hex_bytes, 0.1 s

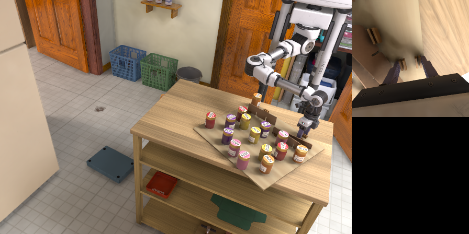R 690 918 1103, -1 100 0, 79 0 62, 55. Base. Camera 1783, 4 60 80, 100 -6 0

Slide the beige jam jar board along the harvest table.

8198818017FB81578899E800800800
